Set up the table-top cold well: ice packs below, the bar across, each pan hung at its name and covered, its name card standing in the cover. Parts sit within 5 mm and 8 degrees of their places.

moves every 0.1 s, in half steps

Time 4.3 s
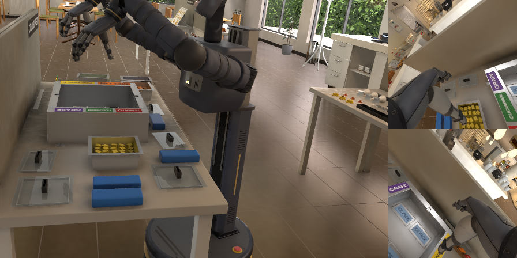C521 R387563661500600500416500446096t515488623i521606624m504606625r487607622l472604602e422560739 L425566569500600500584500554096t515512623i521394624m504394625r487393622l472396602e503553538

hold
hold
L501500502502502499500
L501502506504502500500
L501506511507504501500e507498496
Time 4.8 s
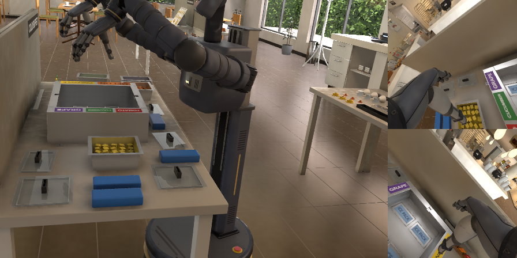C521 R386563661500600500416500446096t515488623i521606624m504606625r487607622l472604602e422560739 L425567570500600502585499553096t515512623i521394624m504394625r487393622l472396602e503553538

L503506514510506501500e511496494
L505506518513506500500e511496494
L506508524517508498500e511500492
L506510528520510498500e513498491
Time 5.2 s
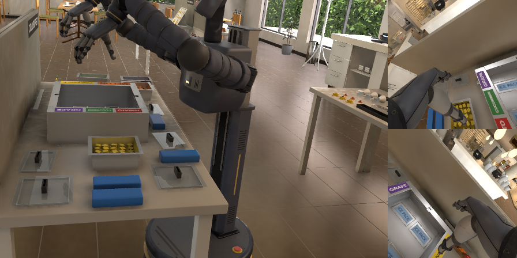C521 R387562661500600500416500446096t515488623i521606624m504606625r487607622l472604602e422560739 L426568575501599512588493548096t515512623i521394624m504394625r487393622l472396602e505552537

L508510532524510498500e518500488
L513508536529510498500e521498489
L515504540531510499500e523498488
L517500543536510499500e525496487
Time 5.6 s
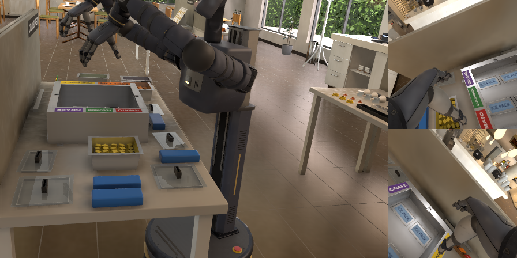C521 R386563661500600500416500446096t515488623i521606624m504606625r487607622l472604602e422560739 L428570584504594533591483538096t515512623i521394624m504394625r487393622l472396602e509552535

L519496549540508499500e526496486
L522490549545506499500e528498485
L525484550548506497500e530500484
L527476549553504497500e533500485
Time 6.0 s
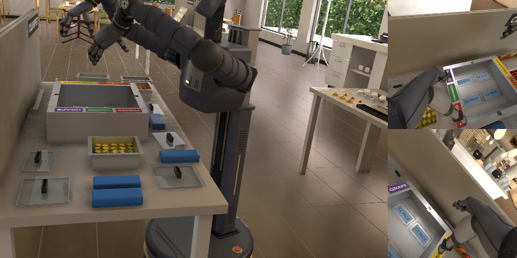C521 R386563661500600500416500446096t515488623i521606624m504606625r487607622l472604602e422560739 L434567596508578562592470526096t515512623i521394624m504394625r487393622l472396602e515551531

L526466548556500495500e534500484
L525456543560496493500e535500485
L521446534566492492500e537500485
L518438525568488491500e540502485
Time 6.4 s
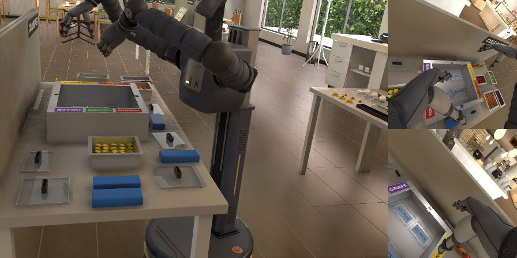C521 R386563661500600500416500446096t515488623i521606624m504606625r487607622l472604602e422560739 L438555606508541591589456512096t515512623i521394624m504394625r487393622l472396602e523551528

L511428512571484489500e540502485
L506424499573482488500e543504486
L498422480576478484500e543506486
L490426465577474483500e542504489
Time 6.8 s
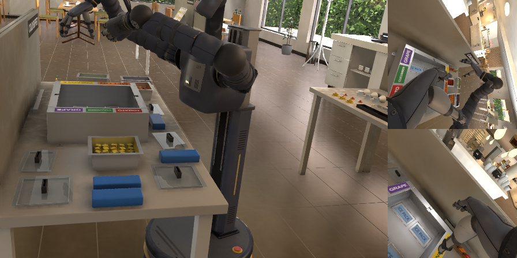C521 R386563661500600500416500446096t515488623i521606624m504606625r487607622l472604602e422560739 L438537605495488599583444497096t515512623i521394624m504394625r487393622l472396602e532552525

L475436459577472486500e528514489
L460464472566472496500e497532490
L447484478559470500500e477544492
L448482455568466486500e486542491
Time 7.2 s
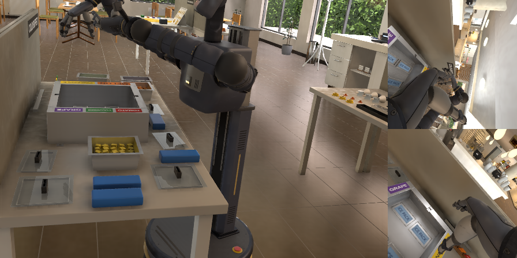C521 R386563661500600500416500446096t515488623i521606624m504606625r487607622l472604602e422560739 L429528597473444578582444488096t515512623i521394624m504394625r487393622l472396602e533557523

L461474414580464468500
L479478384590466456500
L490496376592470452500
L495520380590472452500e538516491
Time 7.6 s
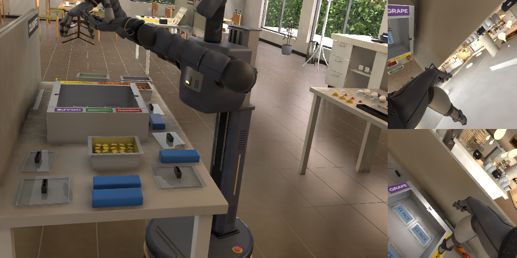C521 R387562661500600500416500446096t515488623i521606624m504606625r487607622l472604602e422560739 L422524571438425521567434465096t515512623i521394624m504394625r487393622l472396602e538561521

L497544390587472451500e534522491
L507566403585474447500e535518493
L523580420582476446500e534516495
L535592438580476446500
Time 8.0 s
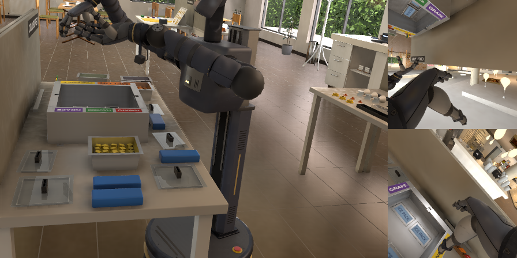C521 R386563661500600500416500446096t515488623i521606624m504606625r487607622l472604602e422560739 L424540549414459469551442437096t515512623i521394624m504394625r487393622l472396602e546565519

L544598456575478446500
L552598474571480446500e538508498
L562596489566484446500e530514500
L571592505563486443500
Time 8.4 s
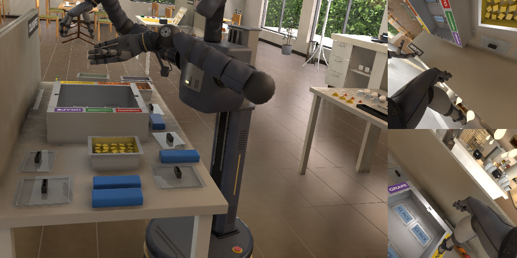C521 R386563661500600500416500446096t515488623i521606624m504606625r487607622l472604602e422560739 L436564544415517450541461418096t515512623i521394624m504394625r487393622l472396602e553568519

L578586519558488444500
L583576528553488446500
L589564534548490449500
L589554538543494449500
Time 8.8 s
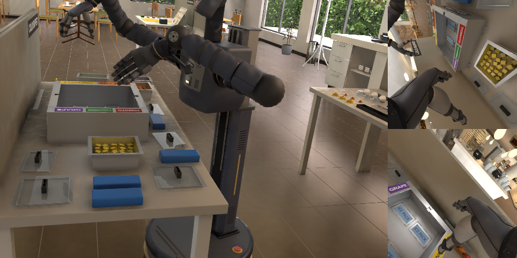C521 R386563661500600500416500446096t515488623i521606624m504606625r487607622l472604602e422560739 L456581550435565459536479409096t515512623i521394624m504394625r487393622l472396602e561569519

L590542540540496451500
L588534541536498453500
L585524540531500456500
L582516538528500460500
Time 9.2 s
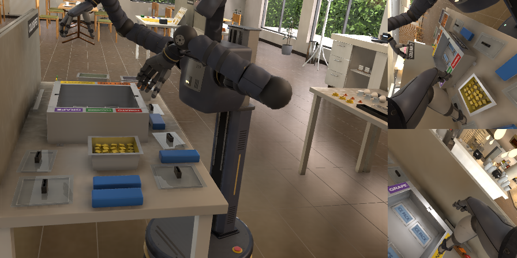C521 R387563661500600500416500446096t515488623i521606624m504606625r487607622l472604602e422560739 L476589559462590478532490406096t515512623i521394624m504394625r487393622l472396602e566571520

L575510534523502463500
L569506531520502466500
L563502528518502470500
L555498522515504474500
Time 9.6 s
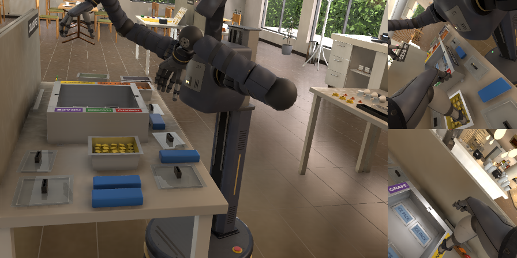C521 R386563661500600500416500446096t515488623i521606624m504606625r487607622l472604602e422560739 L492590566485599492529497404096t515512623i521394624m504394625r487393622l472396602e570571521

L548496517513504477500
L540496515510504481500
L532496512508502485500
L523498508506502490500
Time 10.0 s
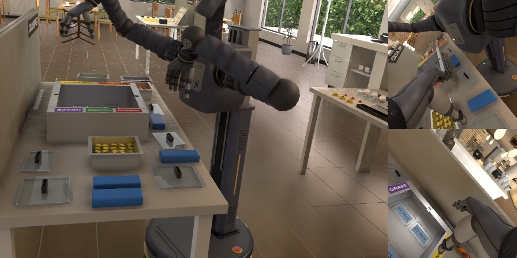C521 R387563661500600500416500446096t515488623i521606624m504606625r487607622l472604602e422560739 L500590569498600499527500404096t515512623i521394624m504394625r487393622l472396602e572572521

L514498504503502494500
L508498502
hold
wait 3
Li501500500r500508501l500501501
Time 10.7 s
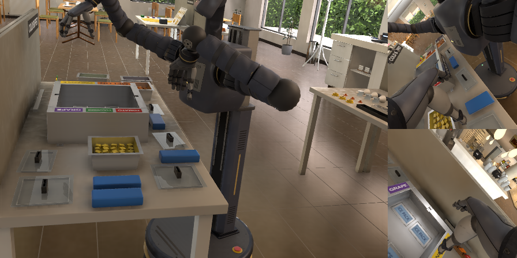C521 R387563661500600500416500446096t515488623i521606624m504606625r487607622l472604602e422560739 L502589570500600500526500403096t515512623i521394624m504394625r487393622l472396602e573572522

Li502500500m501500500r500538496l502520507
Li502500500m502500500r502563471l505552498
Lr502553450l507562471
Lr502525452l505540452
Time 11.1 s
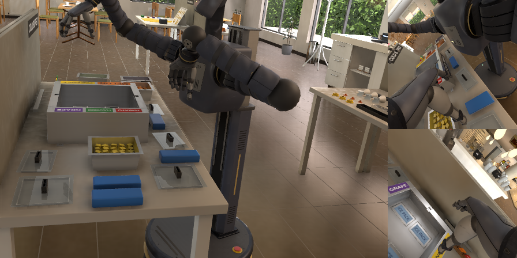C521 R387563661500600500416500446096t515488623i521606624m504606625r487607622l472604602e422560739 L502589570500600500526500403096t515512623i523394624m506394625r489456593l477449599e573572522

Lr501504474l502513464
Ll500500483
Lr500500498
L500512500t500492501i500511501m500508500r500500498l500499497
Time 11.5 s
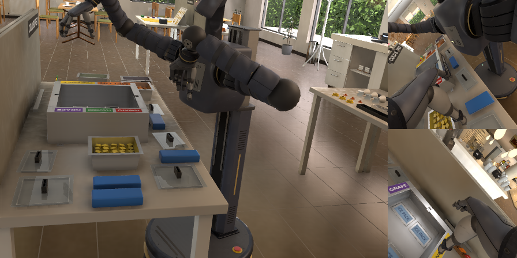C521 R387563661500600500416500446096t515488623i521606624m504606625r487607622l472604602e422560739 L502589570500600500526500403096t515512623i523394624m506394625r490460567l478462561e573572522

L500532500t500488501i500515501m500512500
L500558500t500488501i501513500m500512500
L500580500t500489500i501504500m500512500
L502594499t500494500i500504500m500505500
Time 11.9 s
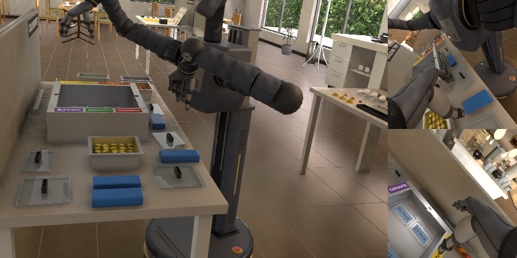C521 R387563661500600500416500446096t515488623i521606624m504606625r487607622l472604602e422560739 L502601570500600500526500403074t515498624i524410625m506408625r490460566l478461560e576575522

L502598499t500495500m500504500
L500598500t500495500i500504500
L499596498t500499500i500501500m501500500
L500594500m500501500
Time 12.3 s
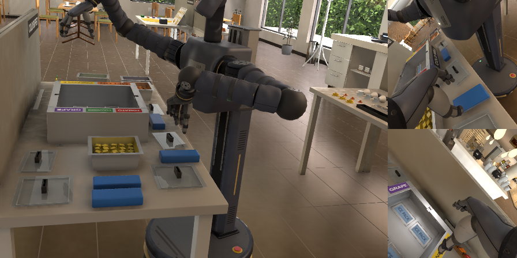C521 R387563661500600500416500446096t515488623i521606624m504606625r487607622l472604602e422560739 L502622570500600500526500403065t515492624i524413625m506412625r490460566l478461560e580579524

L500588500m500501500
L500572500
L500552500
L500530500
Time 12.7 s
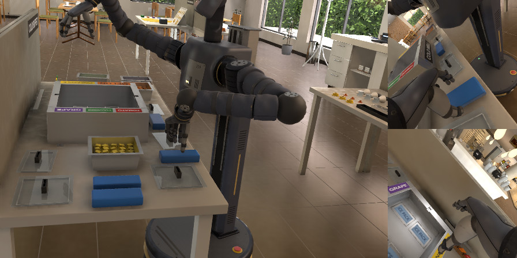C521 R387563661500600500416500446096t515488623i521606624m504606625r487607622l472604602e422560739 L502638570500600501525501403066t515494624i524413625m506412625r490460566l478461560e580582524

hold
hold
hold
L500500500
hold
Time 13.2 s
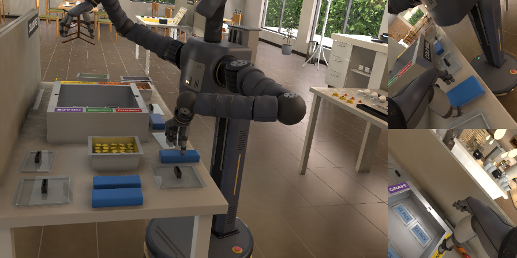C521 R387563661500600500416500446096t515488623i521606624m504606625r487607622l472604602e422560739 L502639570500600500526500403066t515494624i524413625m506413625r490460566l478461560e580583524

L501506502497498499500
L501514502
L501524502
L500528500
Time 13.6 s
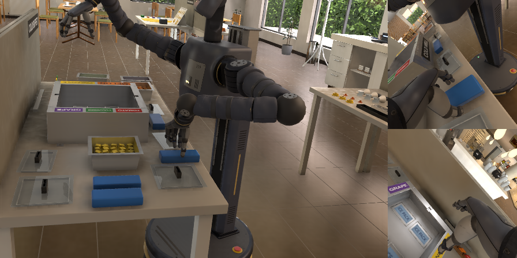C521 R387563661500600500416500446096t515488623i521606624m504606625r487607622l472604602e422560739 L502642570500600499526499404066t515494624i524413625m506413625r490460566l478461560e579583524

L502526499
L502518499
L500510500
hold
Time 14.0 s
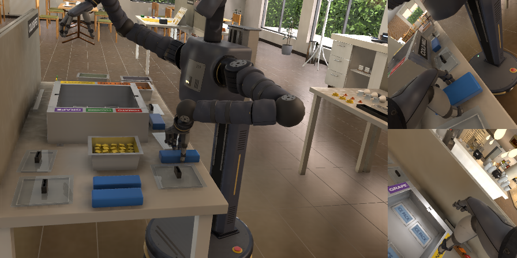C521 R387563661500600500416500446096t515488623i521606624m504606625r487607622l472604602e422560739 L502646570500600499526499404066t515494624i524413625m506413625r490460566l478461560e579584524

hold
hold
L500500500t500495500i500505500m500505500
L500502500
Lt500495500i500505500m500505500
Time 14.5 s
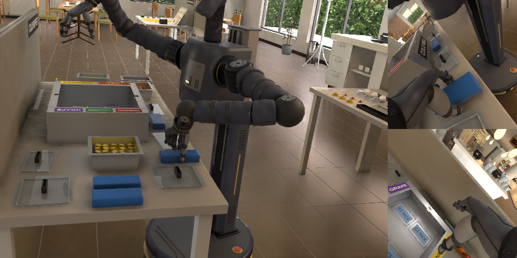C521 R387563661500600500416500446096t515488623i521606624m504606625r487607622l472604602e422560739 L502647570500600499526499404058t515490624i524418625m506417625r490460566l478461560e579584524

Lt500495500i500505500m500505500
Li500505500m500505500
Lt500496500i500501500m500505500
Li500501500m500501500
Lt500489499i500504500m500504499r500499498l501500498
Lt501482498i499508499m500507498r500500497
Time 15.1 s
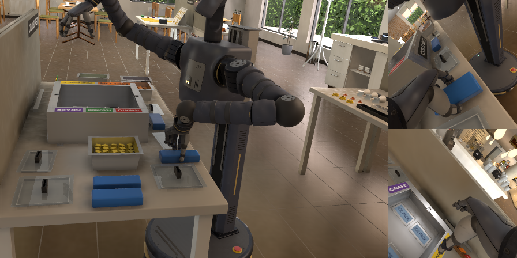C521 R387563661500600500416500446096t515488623i521606624m504606625r487607622l472604602e422560739 L502647570500600499526499404052t515487624i524420626m506420626r490460565l478461559e579584524

L500496500r500500497l501499497
L500476500t501482497i499510499m500509498r500500497
L498450501t501482497r500500497l501500498
L488416507500494500500r500500497l500500498
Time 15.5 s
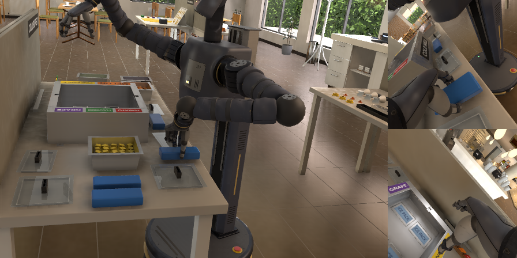C521 R386563661500600500416500446096t515488623i521606624m504606625r487607622l472604602e422560739 L502642570500600499526499404050t515486624i524421626m506421625r490460562l479460556e579583524

L472388515500488500500r500500497l500500498
L447386528500478500500e449480482
L423398539502466499500r500499497l500499498e421478476
L401420549502458499500e395478477
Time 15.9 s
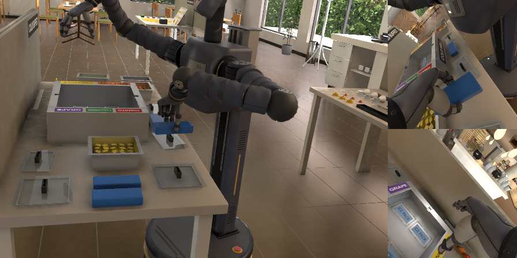C521 R387563661500600500416500446096t515488623i521606624m504606625r487607622l472604602e422560739 L491619575500600499542499409050t515486624i524421626m506421625r490460559l479460554e570579521

L389438555500452500500e377476482
L382456559500448500500r500499499l500499498e366472492
L378468561500446500500e362462506
L377478562501446502500
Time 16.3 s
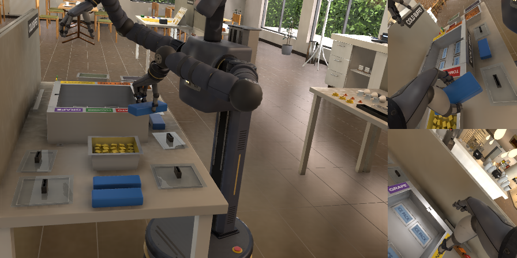C521 R387563661500600500416500446096t515488623i521606624m504606625r487607622l472604602e422560739 L467609587502600499572498430050t515486624i524421626m506421625r490458557l478459551e542573519

L377484562501446502500r499499499
L375490563501446502500
L375496563500444500500
L375500563498444501500
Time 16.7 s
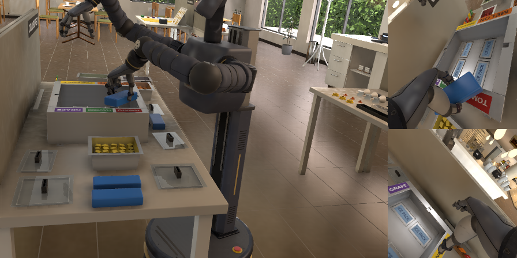C521 R387563661500600500416500446096t515488623i521606624m504606625r487607622l472604602e422560739 L440606601502600500593498464050t515486624i524421626m506421625r490458556l478458551e512565529

L374502561499444503500e377470592
L374504561499444503500e387474602
L376510560499446503500e395486613
L381524557498448501500e407504618
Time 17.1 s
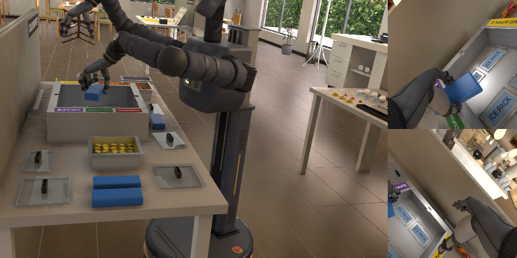C521 R386563661500600500416500446096t515488623i521606624m504606625r487607622l472604602e422560739 L414607615501600501600498503050t515486624i524421626m506421625r490458556l478458551e487560551

L395542550498452501500e420516618
L435570531498470501500e450548572
L475592509499488503500e477574521
L497600495e490586499
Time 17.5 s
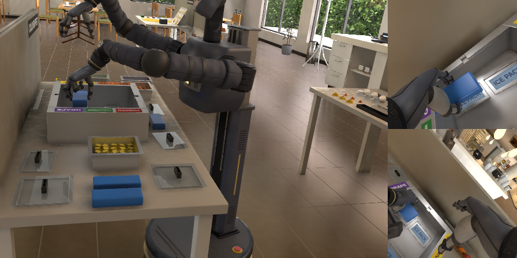C521 R386563662500600500416500446096t515488623i521606624m504606625r487607622l472604602e422560739 L399621623501600500597499526050t515486624i524421626m506421625r490458556l478458551e476569567

L503590494e497580495
L501570497e501560497
L500546500e502542499
L500520500e504530498
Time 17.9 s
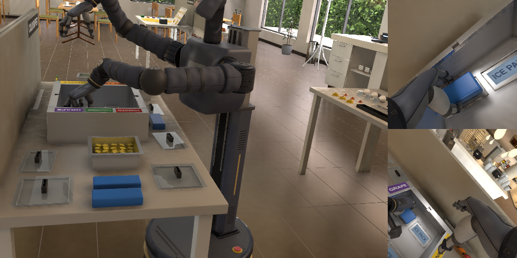C521 R386563661500600500416500446096t515488623i521606624m504606625r487607622l472604602e422560739 L398636622501600500597499526050t515486624i524421626m506421625r490458556l478458551e476582567

L502510499e501524502
hold
hold
hold
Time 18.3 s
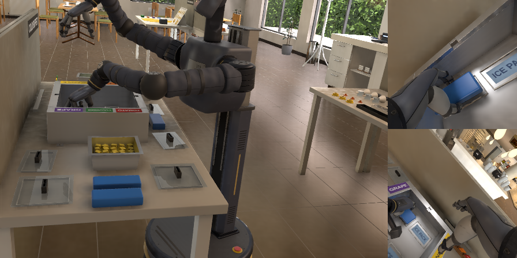C521 R386563661500600500416500446096t515488623i521606624m504606625r487607622l472604602e422560739 L398637622501600500597499526050t515486624i524421626m506421625r490458556l478458551e476586567

hold
hold
hold
L503498501
hold
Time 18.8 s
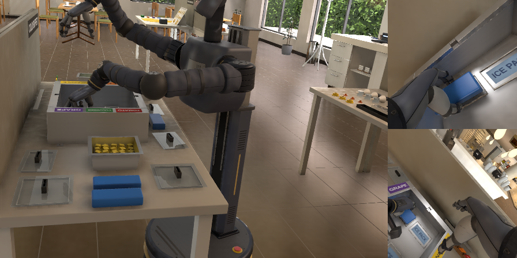C521 R386563661500600500416500446096t515488623i521606624m504606625r487607622l472604602e422560739 L399637622501600500597499526050t515486624i524421626m506421625r490458556l478458551e476586567

L502496499
hold
hold
hold
L502506499
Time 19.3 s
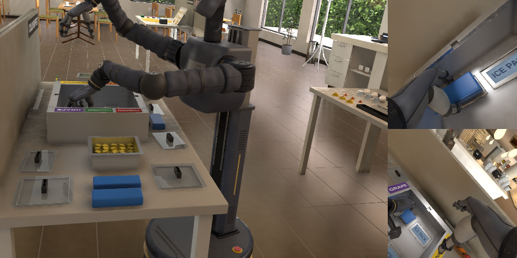C521 R386563661500600500416500446096t515488623i521606624m504606625r487607622l472604602e422560739 L399637622501600500597499526050t515486624i524421626m506421625r490458556l478458551e476585567

L502512499
L502516499
L502516499
L502516499
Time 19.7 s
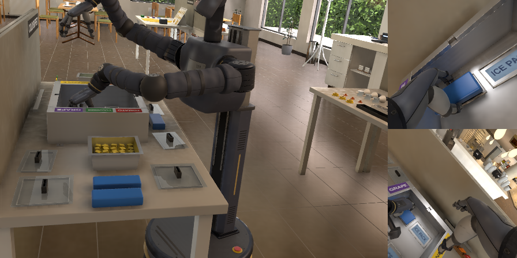C521 R386563661500600500416500446096t515488623i521606624m504606625r487607622l472604602e422560739 L399640622501600500597499526050t515486624i524421626m506421625r490458556l478458551e476587567

L500514500
hold
hold
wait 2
Lt501486498i500507499m500507499r500499500
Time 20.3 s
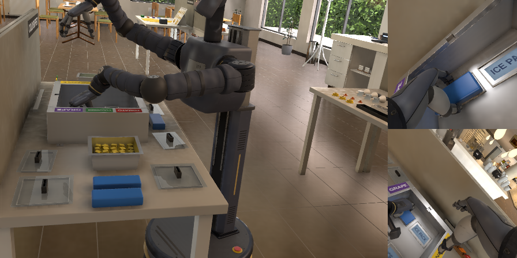C521 R386563661500600500416500446096t515488623i521606624m504606625r487607622l472604602e422560739 L399642622501600500597499526050t515486624i524421626m506421625r490457556l478458551e476588567

Lt500495500i500502500m500502500r500499500
Lt500501500i500499500m500499500r500501500
L500498500t500502500i500498500m500498500r500501500
Lt500503500i500497500m500497500
L500494500t500504500i500496500m500496500
L502474499t500506500i500494500m500494500r500500503l500501504
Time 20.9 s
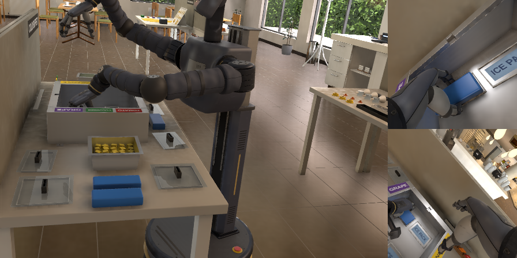C521 R386563661500600500416500446096t515488623i521606624m504606625r487607622l472604602e422560739 L399641622501600500597499526059t515491625i524417626m506416626r490458556l478458551e476588567

L502450499t500504500r500501504l500501503
L504416491500502500500r500501507l501502506
L510392481500508500500l501501503e508438473
L526390452499520498500r500501504l500500503
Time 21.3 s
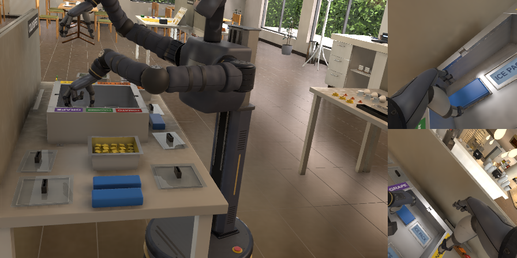C521 R386563661500600500416500446096t515488623i521606624m504606625r487607622l472604602e422560739 L401622619501600500598499521066t515494625i524413626m506413626r490459563l478460557e477580564

L543404420501532497500r500500502l500500502
L556434393501542497500r500500502
L563462380501548497500
L566486374500550496500l501500501
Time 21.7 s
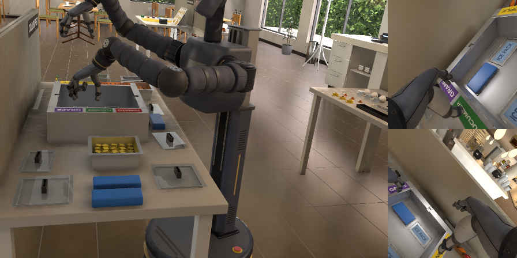C521 R387563661500600500416500446096t515488623i521606624m504606625r487607622l472604602e422560739 L413610596502600499599498490066t515494624i524413626m506413626r490460565l478461559e492575543

L566498374500550496500e602518415
L565510376500550496500e599520431
L565518376500552496500
L565524376497552495500
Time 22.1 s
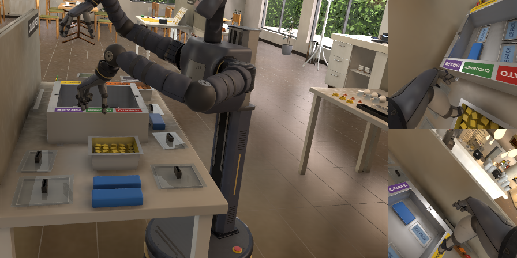C521 R387563661500600500416500446096t515488623i521606624m504606625r487607622l472604602e422560739 L427612569505600498589495454066t515494624i524413626m506413626r490460566l479460559e513580527

L565524376497550495500
L566530378498550496500
L566530378496552497500e551512484
L564532379496552497500
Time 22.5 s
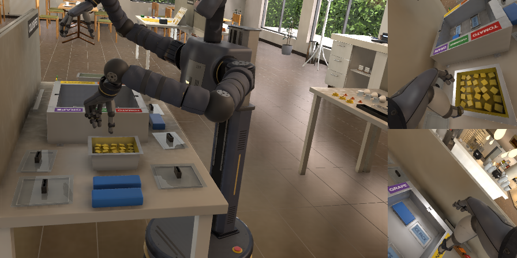C521 R387562661500600500416500446096t515488623i521606624m504606625r487607622l472604602e422560739 L441618542505600494566492425066t515494624i524413626m506413626r490460566l479460559e527585522

L564534379496550497500
L563542382496550497500
L561544385495548498500
L552550402495540498500e496504502
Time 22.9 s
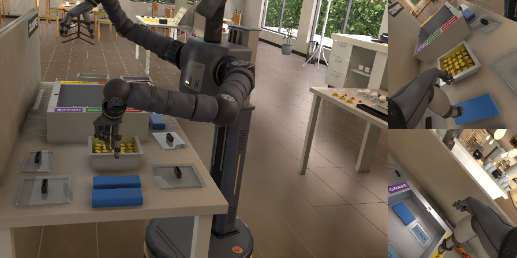C521 R386563661500600500416500446096t515488623i521606624m504606625r487607622l472604602e422560739 L454627517504599490536490407066t515494624i524413626m506413626r490460566l479460559e531588521

L540552426495532498500e492502502
L521548459497518499500
L506538486
L499522498497502499500
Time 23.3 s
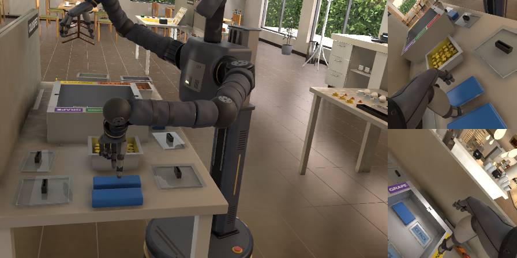C521 R386563661500600500416500446096t515488623i521606624m504606625r487607622l472604602e422560739 L458636509503599489526489404066t515494624i524413626m506413626r490460566l479460559e530589522

hold
hold
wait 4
L498500501
hold
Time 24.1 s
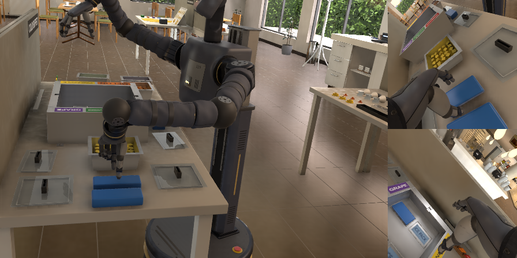C521 R387563661500600500416500446096t515488623i521606624m504606625r487607622l472604602e422560739 L457637510503599488525488404066t515494624i524413626m506413626r490460566l479460559e529590522

hold
hold
L501510502
L501520502500498500500
L500532500
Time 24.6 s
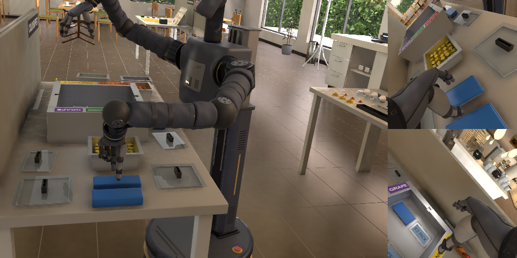C521 R387563661500600500416500446096t515488623i521606624m504606625r487607622l472604602e422560739 L457639510503599488526488404066t515494624i524413626m506413626r490460566l479460559e529591522

L500538500
L498536501
L500526500
L500512500
